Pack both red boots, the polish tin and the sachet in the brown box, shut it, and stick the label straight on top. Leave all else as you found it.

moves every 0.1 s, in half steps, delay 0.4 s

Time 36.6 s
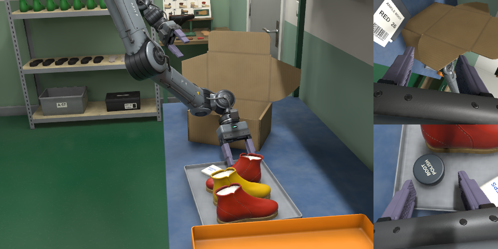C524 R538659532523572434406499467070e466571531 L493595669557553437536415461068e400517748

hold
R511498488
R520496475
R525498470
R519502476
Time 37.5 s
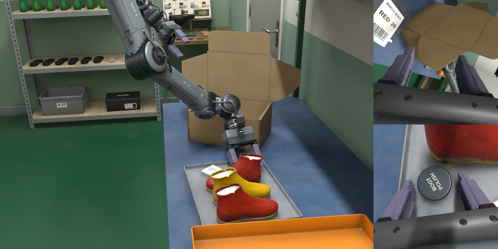C524 R542659526523572434406500467070e467570530 L493595669557553437536415461068e400517748

R500500500500500500473
hold
hold
hold
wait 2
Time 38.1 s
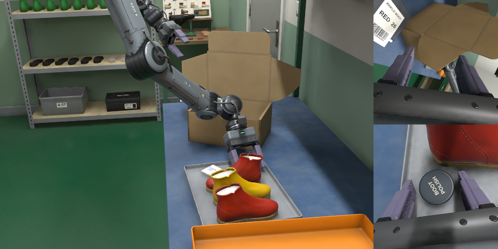C524 R543660525523572434406500466070e467570530 L493595669557553437536415461068e400517748

hold
hold
R501468503
R502434508501496498500
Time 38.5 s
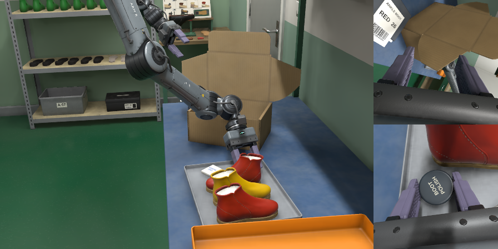C524 R543660525523572434406500466052e467570530 L493595669557553437536415461068e400517748

R506416523501490498500
R505412546498484499500
R509418568497476501500
R510428580499470502500
R509438584500468500500
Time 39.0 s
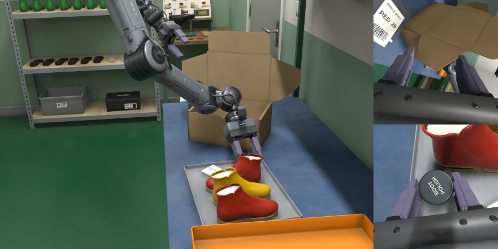C524 R543650527525572435407501464052e467569524 L493595669557553437536415461068e400517748

R511448585498466499500e553468503
R512462584498464499500e543478514
R511472581500464500500
R511480578500464500500
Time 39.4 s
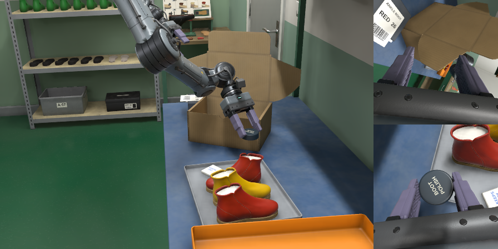C524 R545633542538572441415500447052e477561514 L493595669557553437536415461068e400517748

R511482576500464500500
R511484578500464500500
R510486580500464500500
R510488580502464501500
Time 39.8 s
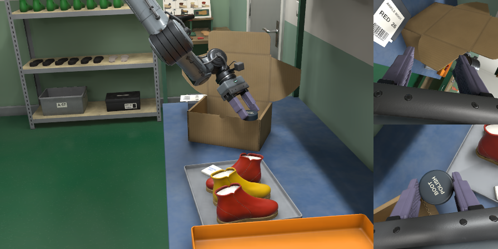C524 R547625560552571453433500426052e486555516 L493595669557553437536415461068e400517748

R510490583502464501500
R509496582502464501500
R508504579500464500500e479524523
R506520562500472500500
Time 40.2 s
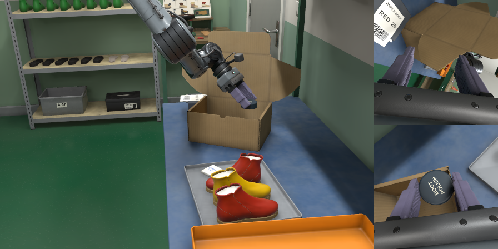C524 R550622578563571468455500410052e488555519 L493595669557553437536415461068e400517748

R503532545500480500500
R502522522
R501506507502496501500
R501500498
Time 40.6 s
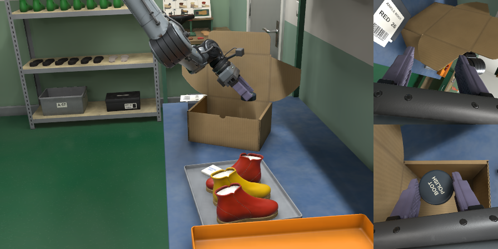C524 R552622595568572486480500402052e485559524 L493595669557553437536415461068e400517748

hold
R500506500
R507528499
R514552499
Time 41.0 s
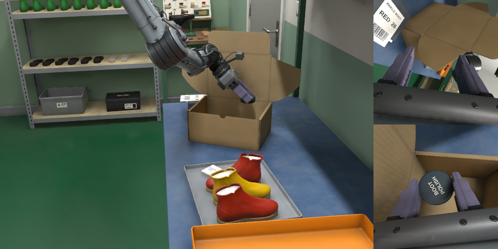C524 R552626599569572491487500401052e482562527 L493595669557553437536415461068e400517748

R519572499
R520582497
R520584497
R519580499
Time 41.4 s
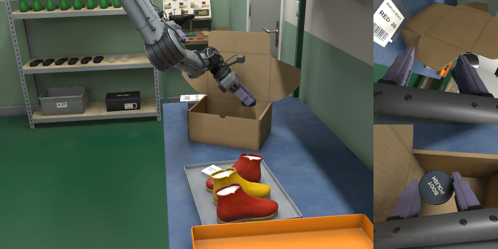C524 R553630599569572491487500401052e481563527 L493595669557553437536415461068e400517748

R513566500
R510548498
R508534498
R507526499
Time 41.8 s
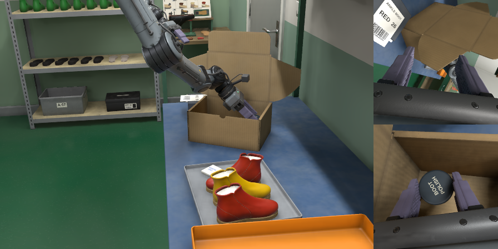C524 R558648598569572491487500401052e478566536 L493595669557553437536415461068e400517748

R504514500
hold
hold
hold
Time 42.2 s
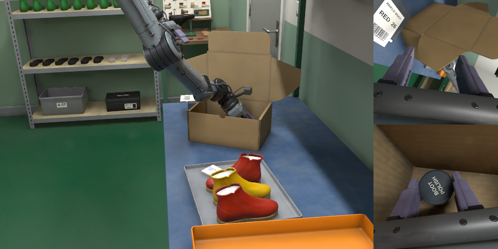C524 R560659598569572491487500401052e478568544 L493595669557553437536415461068e400517748

hold
R500502500500500500510
hold
hold
hold
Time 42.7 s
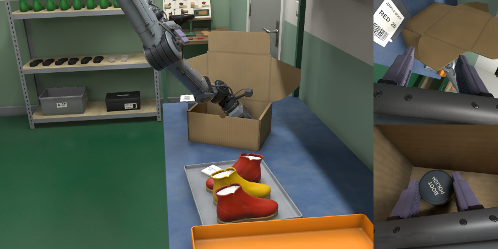C524 R560660598569572491487500401052e478568546 L493595669557553437536415461068e400517748

hold
hold
hold
hold
R491468500500500500512
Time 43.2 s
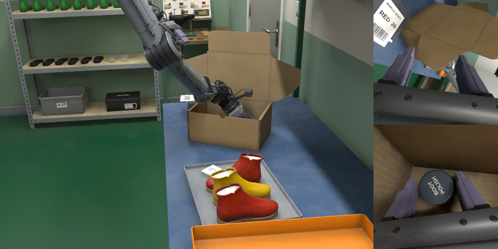C524 R560660598569572491487500401062e478568547 L493595669557553437536415461068e400517748

R483434498500502500500
R478416486500504500500e498494431
R473408479500506500500e500490428
R468408462500508500500e504482425
R465414447499512502500
R461426434499516502500
